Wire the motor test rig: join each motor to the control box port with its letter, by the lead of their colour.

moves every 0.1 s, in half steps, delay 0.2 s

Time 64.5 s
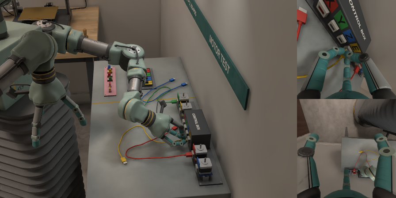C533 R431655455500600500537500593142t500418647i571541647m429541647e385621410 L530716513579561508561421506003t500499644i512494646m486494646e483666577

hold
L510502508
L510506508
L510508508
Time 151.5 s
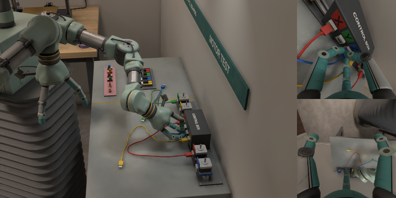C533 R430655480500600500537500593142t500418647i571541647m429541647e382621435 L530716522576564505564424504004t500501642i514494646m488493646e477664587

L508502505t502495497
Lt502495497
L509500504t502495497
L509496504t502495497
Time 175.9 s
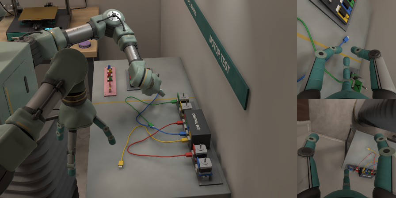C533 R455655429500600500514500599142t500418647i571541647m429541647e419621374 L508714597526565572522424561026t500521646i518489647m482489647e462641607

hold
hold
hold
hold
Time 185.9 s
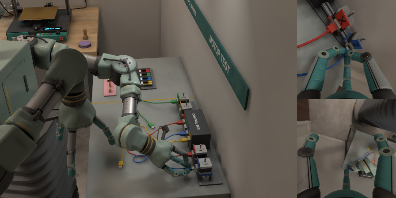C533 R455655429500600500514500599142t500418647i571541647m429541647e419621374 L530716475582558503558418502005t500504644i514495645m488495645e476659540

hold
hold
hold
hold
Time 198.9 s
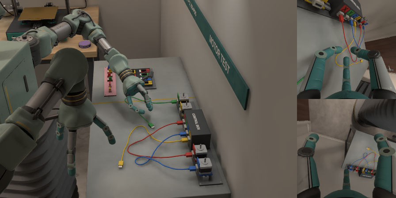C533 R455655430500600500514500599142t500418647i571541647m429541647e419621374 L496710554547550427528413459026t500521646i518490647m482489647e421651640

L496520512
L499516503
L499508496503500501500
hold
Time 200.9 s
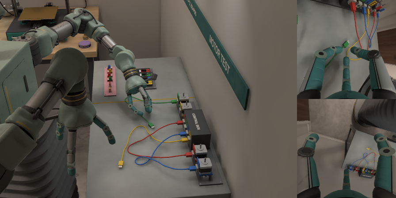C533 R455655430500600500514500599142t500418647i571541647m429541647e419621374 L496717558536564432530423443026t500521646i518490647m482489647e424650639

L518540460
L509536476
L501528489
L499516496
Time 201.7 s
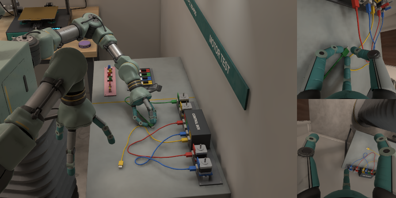C533 R454655430500600500514500599142t500418647i571541647m429541647e419621374 L500725549536564432530423443023t500521646i518493646m483493645e435653633

Li501494501m499494502
Lt500495500i496498501m503498501
Li497499501m504499501
Lt500495500i496499501
Lt500495500i496499501m504499501
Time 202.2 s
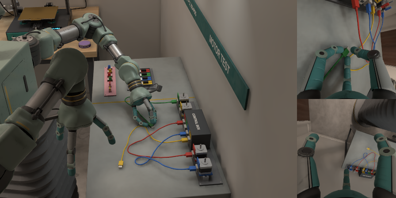C533 R455655429500600500514500599142t500418647i571541647m429541647e419621374 L500725549536564432530423443022t500520647i517493645m483493646e435653633

Lt500495500i500496501m500496501
Lt500495500
Lt500495500
Lt500495500
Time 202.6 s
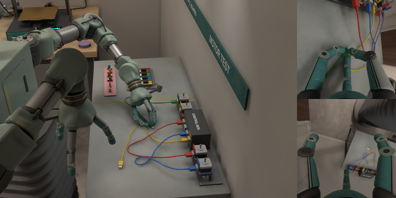C533 R455655430500600500514500599142t500418647i571541647m429541647e419621374 L500725549536564432530423443013t500513647i514495646m485495646e435653633

Lt500495500
Lt500495500
Lt500498500i499497501m501497501
Lt500496498i495500499m506500499
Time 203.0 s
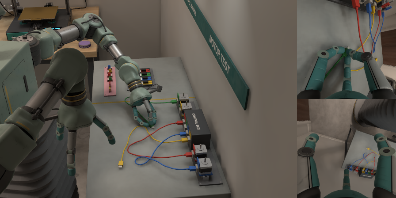C533 R455655429500600500514500599142t500418647i571541647m429541647e419621374 L500725549536564432530423443009t500507647i515495646m485495646e435653633

Lt500493495i490503496m510503496
Lt500491494i487504494m513504494
hold
Lt500492496
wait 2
L496492499498498501500t500489494i484506492m516506492
L497480497496496499500t500488493i482507490m518507490
L499470496487494498500
L500462494478490497500
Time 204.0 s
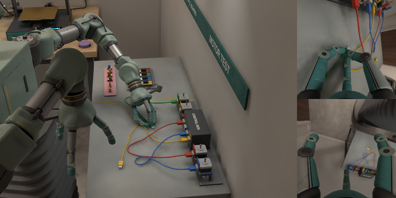C533 R455655429500600500514500599142t500418647i571541647m429541647e419621374 L500725549536564432530423444005t500503645i514495646m487496646e435654633

L501462489467484496500
L502464487463478496500
L505468484461474496500
L506474481461470496500
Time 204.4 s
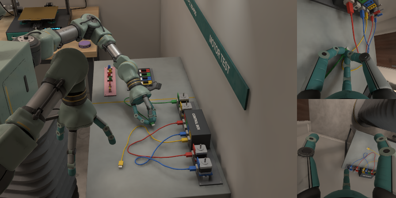C533 R455655429500600500514500599142t500418647i571541647m429541647e419621374 L501720548540556428532418453004t500501644i513495646m487495646e432655634

L508478480461466498500
L509482478465462501500
L511484475470458504500
L512486473474456504500
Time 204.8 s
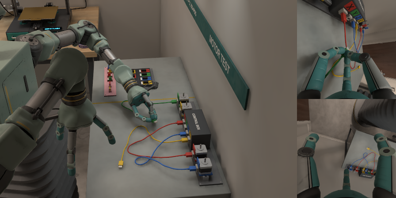C533 R455655430500600500514500599142t500418647i571541647m429541647e419621374 L502716545550542424535410474004t500501644i513495646m487495646e427664636

L514490472481454506500
L514492472486452509500
L516492472494452513500
L516496472499452517500
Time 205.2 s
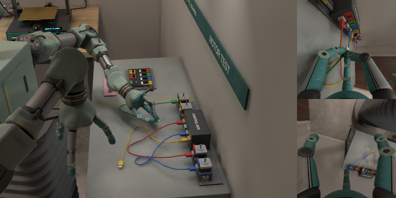C533 R455655430500600500514500599142t500418647i571541647m429541647e419621374 L505714542566530432540408498004t500501644i513495646m487495646e429667634

L520496472506454519500
L520500472513454521500
L523500473518456522500
L525500473524460522500
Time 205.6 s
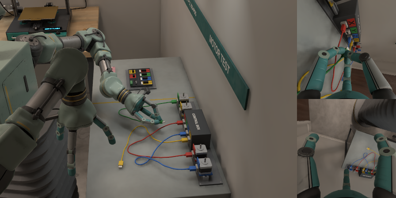C533 R455655429500600500514500599142t500418647i571541647m429541647e419621374 L508713537581534452545412514004t500501644i513495646m487495646e438669628

L528500476529464524500
L530502477534468525500
L535502478535470524500
L537504479537474523500
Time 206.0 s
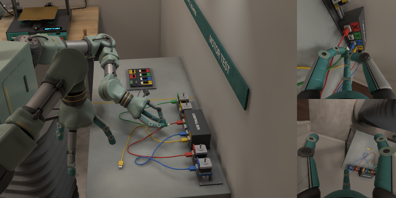C533 R455655429500600500514500599142t500418647i571541647m429541647e419621374 L513714534584548476552416516004t500501644i513495646m487495646e451671616

L539504483534480520500
L536502488527488516500
L528502495516492509500
L521500499
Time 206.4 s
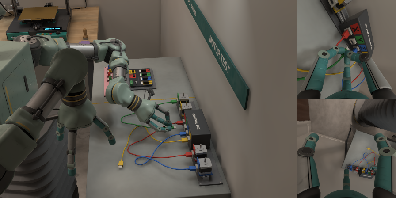C533 R455655429500600500514500599142t500418647i571541647m429541647e419621374 L519715531579561498561421508004t500501644i513495646m487495646e462670601

L513500502503498501500
hold
L503498501
hold
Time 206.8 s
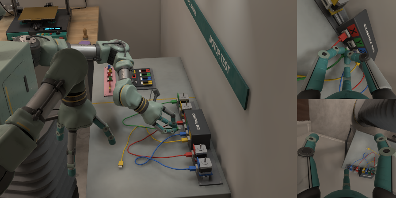C533 R455655429500600500514500599142t500418647i571541647m429541647e419621374 L523716530576564506564423505004t500501644i513495646m487495646e466668596

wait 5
L497498503
hold
hold
L499498503
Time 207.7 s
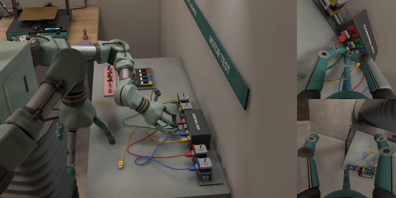C533 R455655429500600500514500599142t500418647i571541647m429541647e419621374 L524716530576564505564423505004t500501644i513495646m487495646e466668596

hold
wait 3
L503496501501500491500
L509498501501500483500
L511498501501500483500
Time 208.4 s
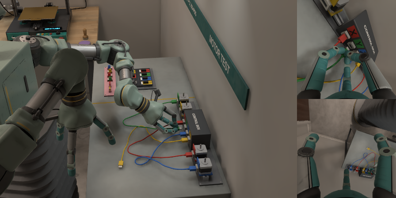C533 R455655429500600500514500599142t500418647i571541647m429541647e419621374 L524716531576564505564423505004t500501644i513495646m487495646e466668596

L513498500501500489500
L511498501
L511498501
hold
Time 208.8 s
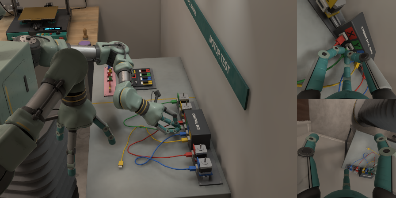C533 R455655429500600500514500599142t500418647i571541647m429541647e419621374 L526716531581558506558419505004t500501644i513495646m487495646e465670596

hold
hold
hold
L507498502t500490493i480509488m520509488
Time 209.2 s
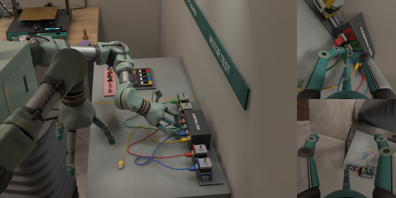C533 R454655429500600500514500599142t500418647i571541647m429541647e419621374 L527716531581558506558419504003t500501644i513495646m487495646e465670595

L509498503t500489493
L509498503
hold
L509500503
hold
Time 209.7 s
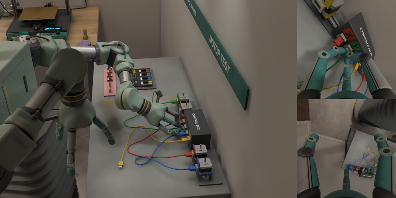C533 R454655429500600500514500599142t500418647i571541647m429541647e419621374 L527716531581558506558419504003t500500643i513494646m487494646e465670595

hold
hold
hold
L508496504
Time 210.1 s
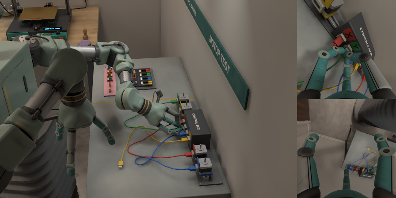C533 R454655429500600500514500599142t500418647i571541647m429541647e419621374 L528716531581558506558419504004t500499643i513494646m487494646e465670595

L508494504
hold
hold
L505502503
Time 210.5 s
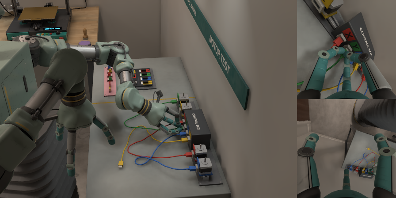C533 R454655429500600500514500599142t500418647i571541647m429541647e419621374 L528716531581558506558419504004t500499643i513494646m487494646e465670595

L503508501t500493496
L501508502t500494496
hold
L501498502
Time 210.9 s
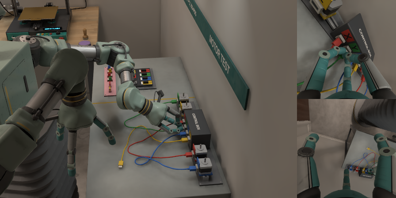C533 R455655429500600500514500599142t500418647i571541647m429541647e419621374 L529716531581558506558419504004t500495641i512497645m488498645e466670595

L501494502
L501492502
L501494502
L501500502
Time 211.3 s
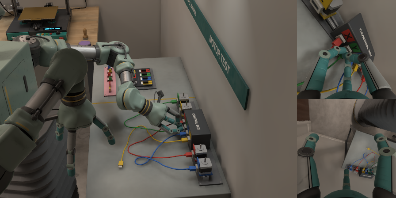C533 R454655429500600500514500599142t500418647i571541647m429541647e419621374 L529716531581558506558419504004t500495640i512498645m488498645e466670595

L501504502
L501506502
hold
L501500502
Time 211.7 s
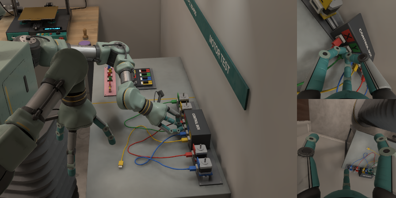C533 R455655429500600500514500599142t500418647i571541647m429541647e419621374 L529716531581558506558419504004t500494640i512498645m488498645e465670595

L501494502
L501492502
L501494502
L501500502
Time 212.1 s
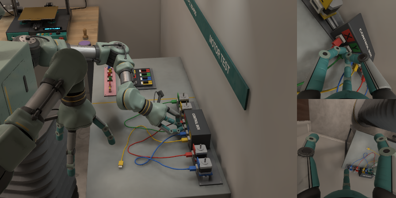C533 R454655429500600500514500599142t500418647i571541647m429541647e419621374 L529716531581558506558419504004t500495640i512498645m488498645e465670595

L501504502
L501506502
hold
L501502502
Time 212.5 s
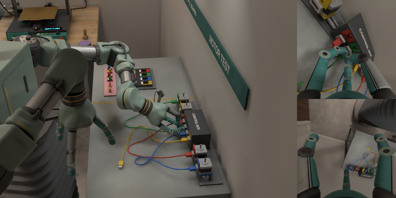C533 R455655429500600500514500599142t500418647i571541647m429541647e419621374 L529716531581558506558419504004t500494640i512498645m488498645e465670595

L501498502
hold
hold
hold
